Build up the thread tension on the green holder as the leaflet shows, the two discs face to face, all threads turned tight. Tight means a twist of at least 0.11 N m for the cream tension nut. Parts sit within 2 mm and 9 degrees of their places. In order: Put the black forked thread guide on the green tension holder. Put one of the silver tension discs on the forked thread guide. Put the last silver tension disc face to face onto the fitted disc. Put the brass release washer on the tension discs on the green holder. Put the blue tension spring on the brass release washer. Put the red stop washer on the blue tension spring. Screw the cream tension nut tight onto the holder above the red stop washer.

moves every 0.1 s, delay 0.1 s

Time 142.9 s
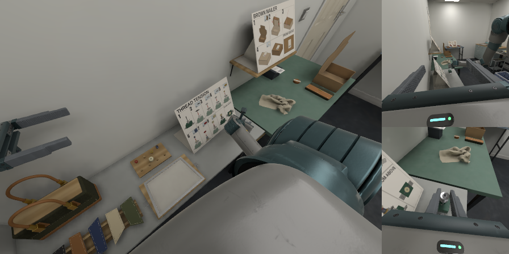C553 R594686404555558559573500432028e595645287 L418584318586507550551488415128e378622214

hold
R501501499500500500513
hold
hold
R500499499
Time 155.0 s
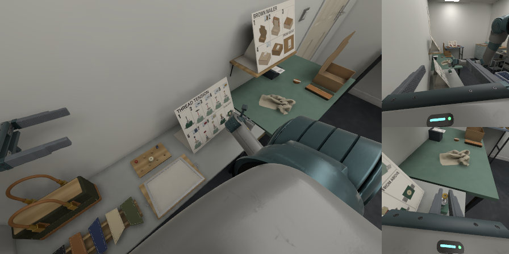C553 R594681404555558559573500432018e595645287 L418584318586507550551488415128e378622214

hold
hold
R501504499
R501509499
R500513499
R500514499
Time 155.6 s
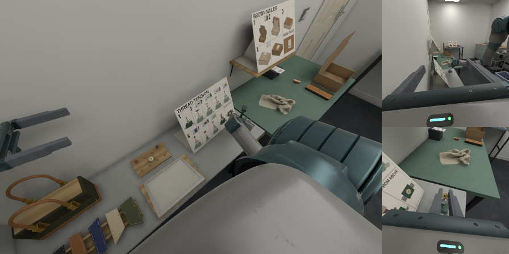C553 R594683404555558559573500432018e594645287 L418584318586507550551488415128e378622214

R500511499
R500508499
R500504499
R500501499500501500513e494503500
hold
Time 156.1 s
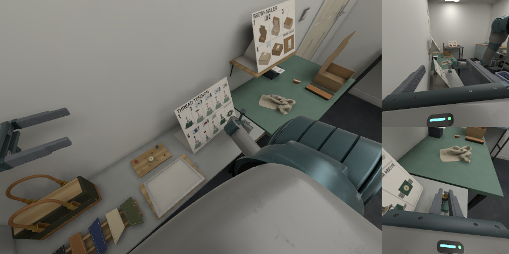C553 R594688404555558560573500432018e593645287 L418584318586507550551488415128e378622214

hold
hold
R500498498
R498493495
R493487491
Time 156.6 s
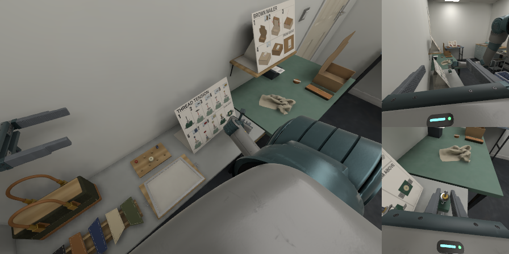C553 R594688404556558559573500431031e592646287 L418584318586507550551488415128e378622214

R484477483500498500500
R475471476500496500500
R463474469500492500500
R454482464501488500500
R448489462501484500500e502500468
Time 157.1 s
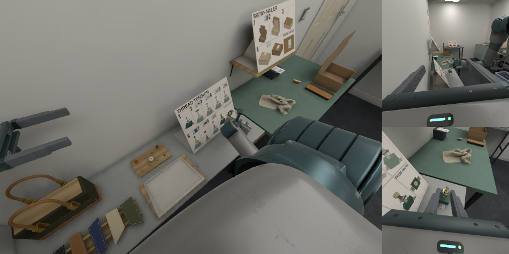C553 R583678394552559562577500436031e593646282 L418584318586507550551488415128e378622214

R446493461500482500500e503499467
R445494461500482500500
R445494461500482500500
R444495461500481500500
R444495461500481500500
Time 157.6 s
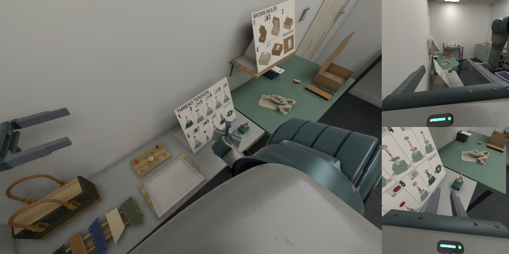C553 R559675378534558574591500459031e594646268 L418584319586507550551488415128e378622214

R444495461500481500500
R443495461500481500500
R442495462500481501500e497499483
R441496464500481501500e495500486
R438498470500480501500e492503494
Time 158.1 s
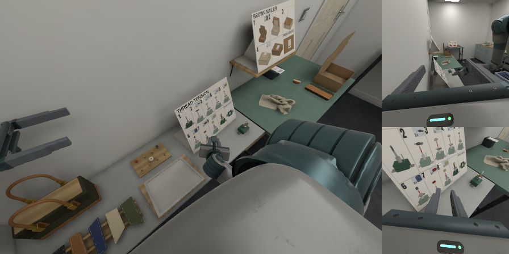C553 R533673361511558580599500486031e595644259 L418584319586507550551488415128e378622214

R435500477500480500500
R432503487500480500500
R431506495500480500500
R432509505500480501500
R434512512500481501500
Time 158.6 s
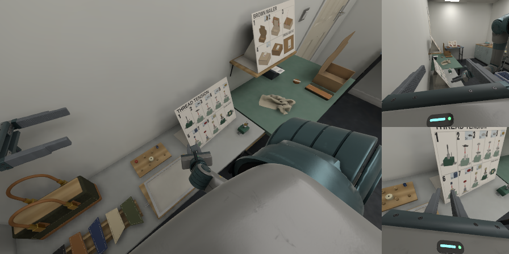C553 R504674353487558580599499516031e589648261 L418584319586507550551488415128e378622214

R435513518500482501500
R436514521500483500500
R437514523499483500500e471507548
R438514523499484500500
R442518522499485501500
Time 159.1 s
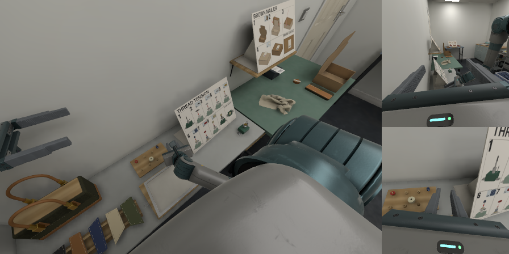C553 R475680361467558574591499541031e578652279 L418584319586507550551488415128e378622214

R447523520500488501500
R459527516500491501500
R470528511
R481523507
R489517504499499500500
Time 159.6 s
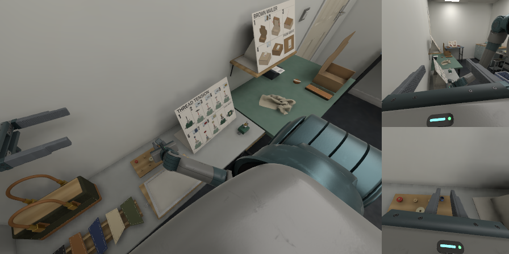C553 R455691368456558569584500554031e566653292 L418584318586507550551488415128e379622213

R495509503
hold
hold
hold
hold
hold
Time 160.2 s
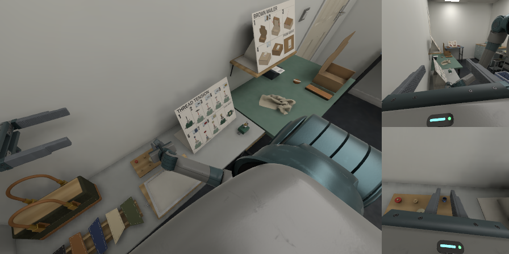C553 R453694369456558568584500554031e563653294 L418584318586507550551488415128e379622214

hold
R502500500
hold
hold
R502499500
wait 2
R501505500
R501511500
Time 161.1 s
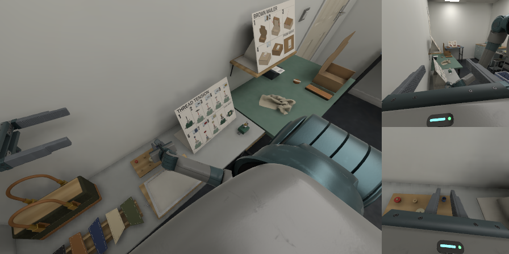C553 R453694370456558568584500554031e563653294 L418584318586507550551488415128e379622214

R501514499e496502494
R500513499
hold
R500503500
R501500500
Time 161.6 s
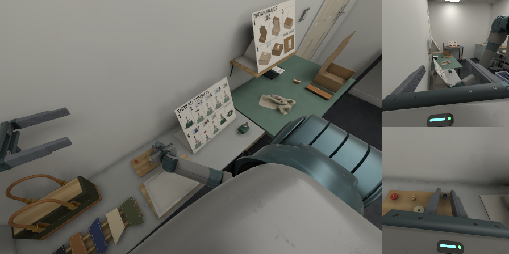C553 R453700370456558568584500554031e562654292 L418584318586507550551488415128e379622214

hold
R501499500500500500469
hold
hold
R501499499
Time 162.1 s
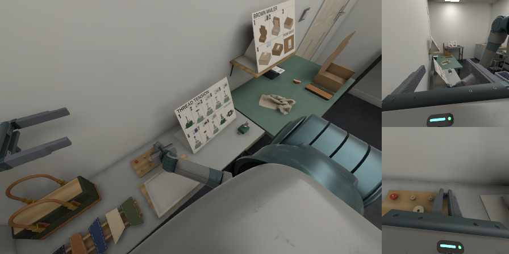C553 R453700370456558568584500554014e562654292 L418584318586507550551488415128e379622214

R501498499
R501494499
R501488500
R501481500
R501475500
R501477499
